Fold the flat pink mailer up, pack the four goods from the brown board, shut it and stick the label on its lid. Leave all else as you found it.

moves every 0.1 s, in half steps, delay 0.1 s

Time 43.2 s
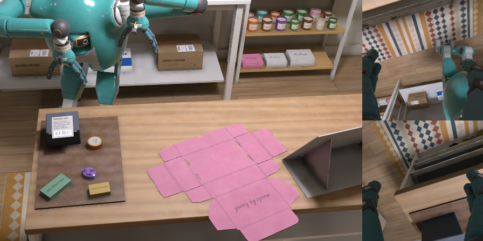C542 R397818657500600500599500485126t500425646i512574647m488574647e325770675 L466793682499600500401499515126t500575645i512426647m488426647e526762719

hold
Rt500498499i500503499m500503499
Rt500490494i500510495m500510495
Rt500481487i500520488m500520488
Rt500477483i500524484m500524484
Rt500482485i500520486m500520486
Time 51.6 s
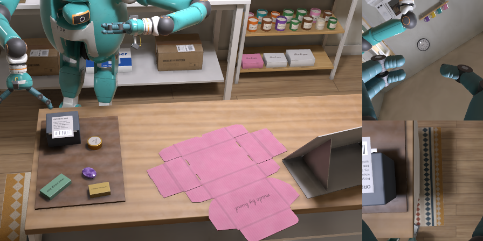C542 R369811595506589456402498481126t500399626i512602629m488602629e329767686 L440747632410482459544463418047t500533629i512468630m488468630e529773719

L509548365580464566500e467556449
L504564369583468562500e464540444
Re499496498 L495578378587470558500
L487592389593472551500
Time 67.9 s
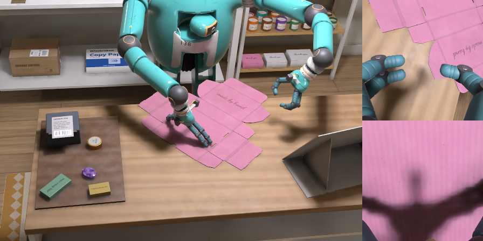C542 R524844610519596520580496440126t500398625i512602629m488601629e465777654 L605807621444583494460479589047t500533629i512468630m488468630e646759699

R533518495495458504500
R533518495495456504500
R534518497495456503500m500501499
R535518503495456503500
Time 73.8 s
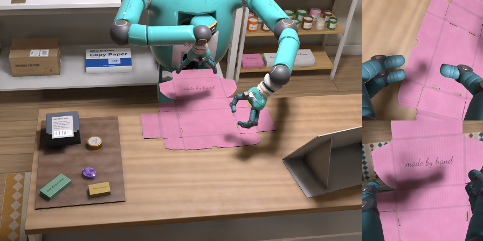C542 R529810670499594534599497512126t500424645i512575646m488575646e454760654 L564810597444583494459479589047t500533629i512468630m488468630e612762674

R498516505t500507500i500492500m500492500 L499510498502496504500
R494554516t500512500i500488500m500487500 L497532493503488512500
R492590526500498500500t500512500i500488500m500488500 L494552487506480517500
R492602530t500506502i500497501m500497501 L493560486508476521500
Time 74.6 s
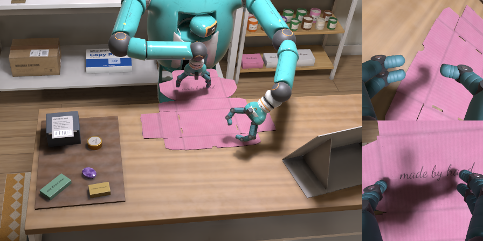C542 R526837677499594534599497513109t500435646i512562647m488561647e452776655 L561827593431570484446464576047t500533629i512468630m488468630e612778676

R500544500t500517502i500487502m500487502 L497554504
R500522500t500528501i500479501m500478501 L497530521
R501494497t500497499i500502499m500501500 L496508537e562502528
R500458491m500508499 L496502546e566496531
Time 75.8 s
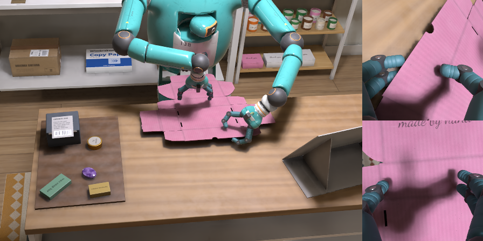C542 R528832651499595532599496514106t500438646i512560647m488561646e457771654 L560836602429568483445461574047t500533629i512468630m488468630e623782682

R505508409496500500500e544492499
R504528438496500500500
R502544468 L500496504498504496500
R499548489 L499490516494514487500
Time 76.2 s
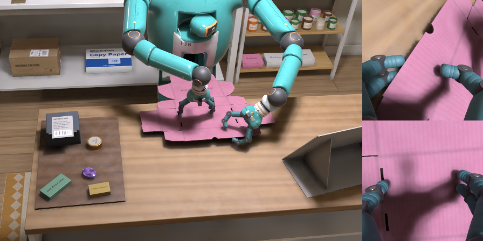C542 R530836632499595530599497514106t500438646i512560647m488561646e467772654 L560835602429568483445461574047t500533629i512468630m488468630e623782682

R498536496 L499478525492524479500m500501500
R496530497 L499476529495530476500i500501500
R496528497m500499501 L499482531500532476500i500502500m500506498
L500486533502534477500i500504501m500508497
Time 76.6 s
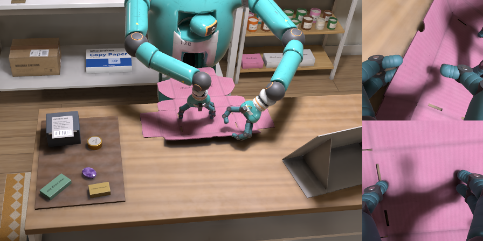C542 R530839632499596530599496514107t500437645i512560647m488561646e468773654 L560831607437577491454472584052t500533629i512465630m488462633e623775680

Rt500502501 L499490540505534478500i500506501m500510496
L498494547509534478500m500511495
Rm500499502 L498504556516532479500i500507503m500512495
L498518565524530482500m500512495
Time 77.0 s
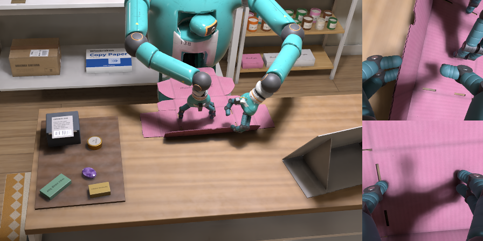C542 R530839632499596529599496514107t500437645i512560647m488561646e468773654 L560827614448585505471477593049t500533629i512468627m488465632e620769678

Rt500503501 L498534570530526488500i500501507m500509496
L499548563531520494500e485518492
L500526542524514500500i500494502m500503500
Rt500503502 L509480514515506499500i500496499m500501501
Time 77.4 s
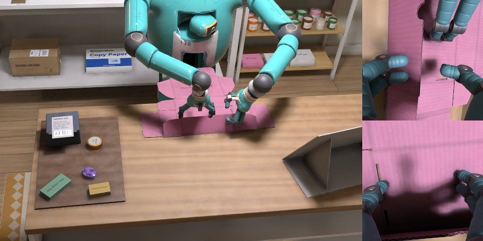C542 R530839632500596530599496514107t500437645i512560647m488561646e467773654 L560832627457586528485462591044t500533629i512472632m488472626e617770676

Rm500498502 L518454496507502501500m500503502
Rt500503502 L526440475m500502503
L530442457495498504500
Rt500504501 L537454443489496505500m500500502
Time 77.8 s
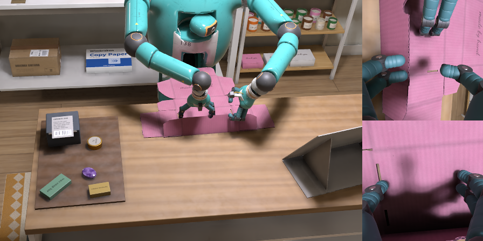C542 R530838632500596529599496514106t500437646i512560647m488561647e467773654 L564822625457584532487459590046t500533629i512468631m488472629e616766675

L548470437486496507500m500498501
R496530497m500498501 L560492445484496508500m500497500
L571512457484496508500m500497500
Rm500498500 L580528468484496508500
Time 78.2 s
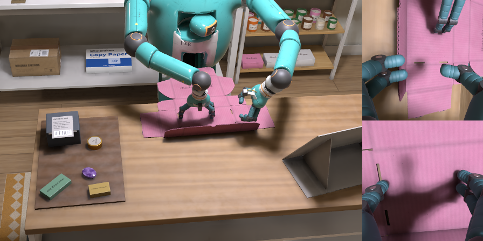C542 R530838632499596529599496514106t500438646i512560647m488561647e467773654 L574817614451585521487469594047t500533629i512468631m488470630e615766675

L569532478486496507500
L539520488m500499500
Rt500504500
Rm500497501 L499502494
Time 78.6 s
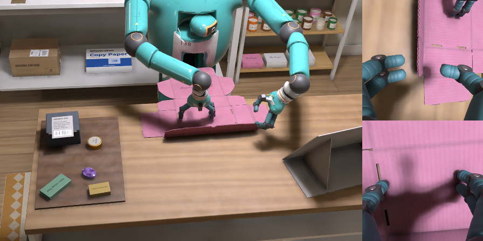C542 R530839632499596529599497514106t500437646i512560647m488561646e467773654 L586821611447584513486476596047t500533629i512468631m488469630e619768677

hold
Rt500504501
hold
Rm500496502
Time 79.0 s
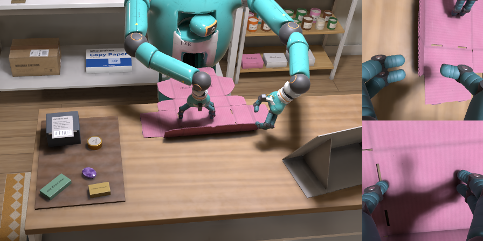C542 R530839632499596529599496514106t500437645i512560647m488562646e467773654 L586821611448584513486476596047t500533629i512468631m488468630e619768677

Rt500505502 L501504493
hold
hold
hold
Rt500505501 L499540516500498500500e534512519
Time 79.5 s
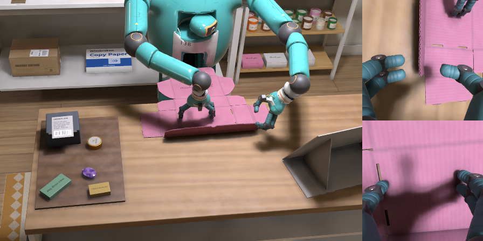C542 R530839632499596529599497514106t500438645i512560647m488562646e467773654 L586821610448584513486476596047t500533629i512468631m488468630e618768677

Rm500495502 L497576535500496500500e558528534
Rt500505501 L498580537501496502500e549534532
L495558527e534526524
L492528535495500498500e548504535
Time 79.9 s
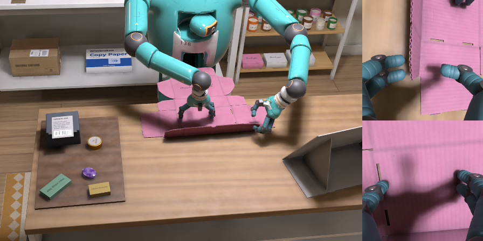C542 R530839632499596529599496514106t500438645i512560647m488562647e467773654 L585834617447584512484476596047t500533629i512468631m488468630e627774683

L489506552491500495500
L480488556487500495500
Rm500494502 L465492557488500494500
L452494547489502496500i500502499
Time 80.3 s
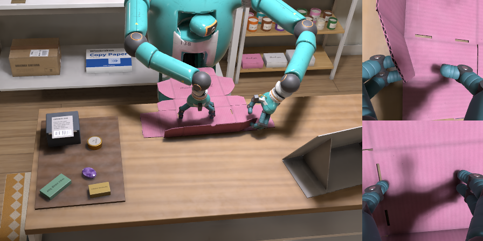C542 R530839632499596529599496514106t500438645i512560647m488562647e467773654 L582835628450587505483484597048t500533629i512466631m488468630e640770693

L444496540489502496500i500503499
Rt500506502 L438502527488502494500i500503499
L435508513488502493500
L435514493487502491500e473492471
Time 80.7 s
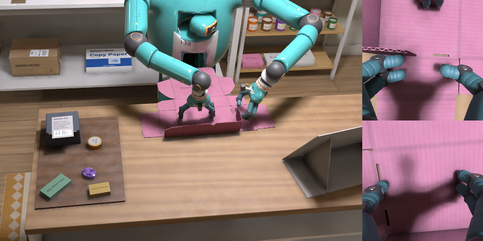C542 R530839632500596529599496514106t500438645i512560647m488561647e467773654 L570835636454589498483494598047t500533629i512468630m488468630e641768694

Rm500494501 L440518476487500491500i500501500
L452524459489500490500
L465526450489500490500
L482518462
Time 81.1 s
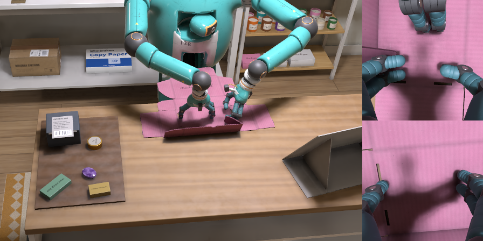C542 R530839632499596529599497514106t500438646i512560647m488561646e467773654 L559838632460591490483503598047t500533629i512469630m488468630e635768688

Rt500507501 L498504486
Rm500493502 L512480512i500499500
L521456530
L525440534500500500500
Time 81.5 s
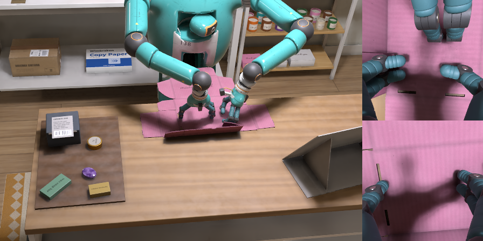C542 R530839632499596529599497514106t500438646i512560647m488562646e467773654 L558837630463592487483507598047t500533629i512469630m488468630e635766687

L526432532e534452530
L527428529
Rm500492502 L525430526
Rt500507501 L516458515
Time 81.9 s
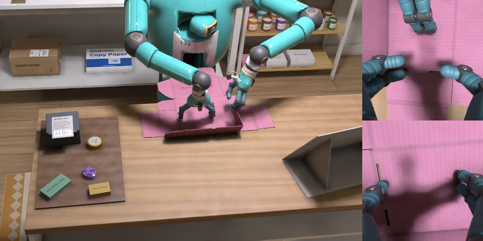C542 R530839632499596529599497514106t500438645i512560647m488562646e467773654 L564821638463592486483507598047t500533629i512469630m488468630e642757694

L505486502
hold
hold
Rm500491502
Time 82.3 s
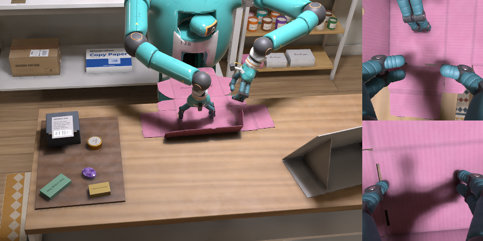C542 R530839632499596529599496514106t500438645i512560647m488562646e467773654 L565817639463592487483507598047t500533629i512469630m488468630e643756695

hold
R496524497m500491503 L505504496499504503500t500502503i500494507m500494507
R496504497t500508502 L522510496497516517500t500506510i500491512m500492512
R500486496 L541516498495526531500t500509511m500493510
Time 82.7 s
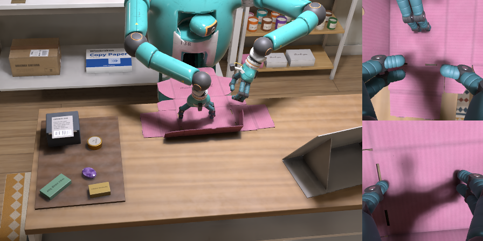C542 R530839632499596529599496514106t500438645i512560647m488562647e467773654 L565818639460591487486507599052t500534631i512465634m488465634e645757697

R515482490507500501500m500491502 L551516500494532538500t500507509i500496506m500496506
R528486489512498501500t500497499m500500499 L548514504492532539500
R532496487514496502500t500494499m500505498 L546516504494534538500
R529502486514498502500t500494499m500507498 L543520511491534537500
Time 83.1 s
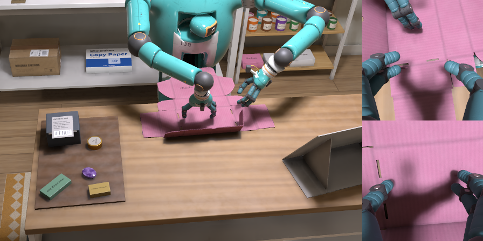C542 R533835629498594534599496515097t500443647i512560647m488554648e477772654 L575820640435576496506511599066t500542642i512459642m488459643e651768706

R518512491 L530528539480528532500t500500499
R504522500 L518536571466522527500e537532578
R498526505500500500500 L510538591460518523500e539522592
R498526505 L505542593459518522500e533526593
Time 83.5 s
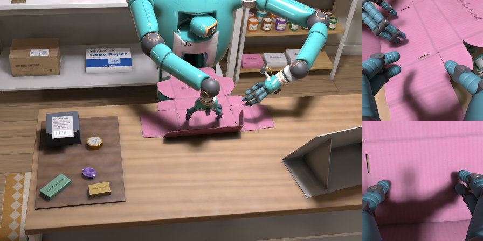C542 R536837628498592539599496515104t500439646i512560647m488560647e483774656 L580825650419559498521531593066t500542642i512459643m488459643e658776721

R499526503 L499546587461516521500e522532583
R497530504 L492552571466514521500e510542564
R497530504m500501500 L477558540473512517500
L458560514479508512500
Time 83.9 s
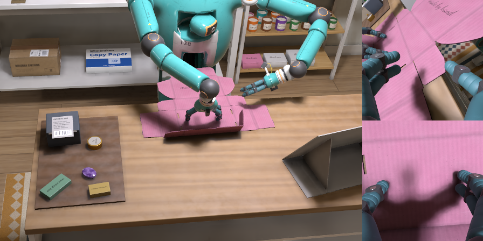C542 R537838629498592538599496515105t500438645i512560647m488560646e483774656 L579834667411544493523558578066t500542641i512459643m488459643e660785734

R497530504 L441536493487504506500
Rm500502501 L431512484
L424500481
L431494482e482510458
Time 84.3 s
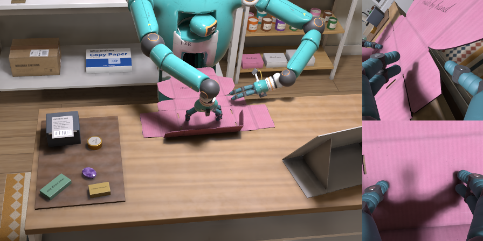C542 R537839629498592538599496515105t500438645i512560647m488560646e483774656 L568841666409540493522565573066t500542641i512459643m488459643e657792731

L460474481507496501500e493488466
Rm500502501 L491454476518492500500
Rm500503501 L508456461530484499500
L513464452539476499500
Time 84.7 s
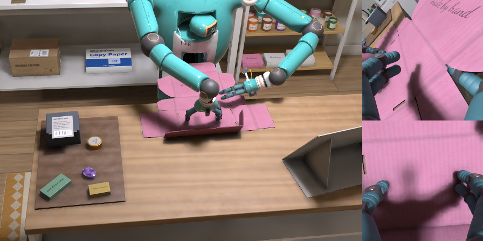C542 R537838629498592538599496515105t500438645i512560647m488560646e483774656 L559836663409540493520560577068t500544641i512459643m488459643e655791724

L518476458537464504500t500495500
Rm500503501 L520486468530454508500t500492500
L520492477526450512500t500490500
L520492477527452514500t500490500
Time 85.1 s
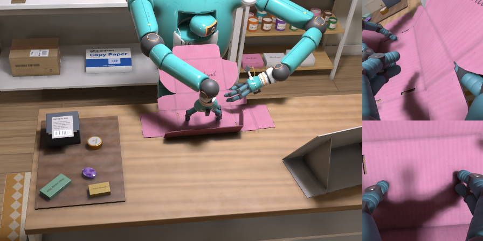C542 R537838629498592538599495515105t500438645i512560647m488560647e483774656 L562831655411541478494536593071t500548641i512459643m488459643e658784725

Rm500504501 L519490471530458517500t500490500
Rt500501501 L519486462533464522500t500490500e502506510
L520490448536472525500t500490500e494528501
Rm500504500 L518496445534482524500t500491499e487536491
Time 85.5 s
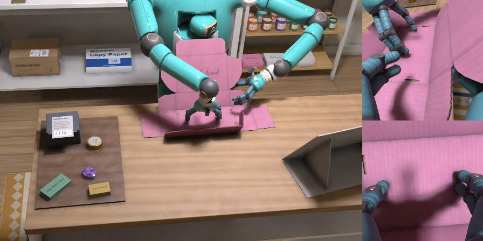C542 R536838628499592538599495515105t500438645i512560647m488560647e482774656 L566828650415536463464511593067t500543642i512459643m488459643e658785728

L512498459519490513500t500492499e489522490
hold
L504500494503498501500
L504502494t500495499
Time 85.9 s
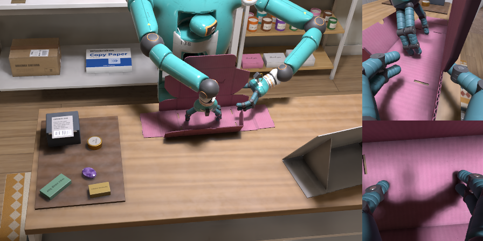C542 R536838628499592538599495515105t500439646i512560647m488560647e483774656 L567827644414534462459497591064t500540642i512459643m488459643e657788726

Rm500504499 Lt500496499
L502502495496502497500t500499500i500505493m500505493
L496504500488518488500t500502500
Rm500505500 L487508504480534481500t500503500i500504493m500504493
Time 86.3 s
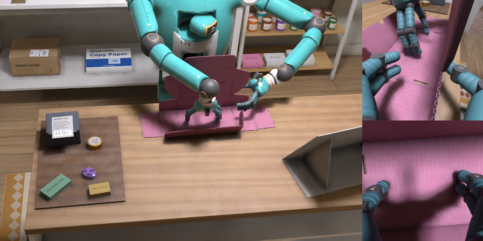C542 R536838628498592538599496515105t500438646i512560647m488560646e483774656 L567827644414535463460499592060t500540642i512462639m488462640e657788725

Rt500499500 L481512507476542478500i500504493m500504493
L482512509475544476500t500496500i500501501m500501501
L481512511475544474500t500484498i500506501m500506501
L483512515475544474500t500474494i500512500m500512500
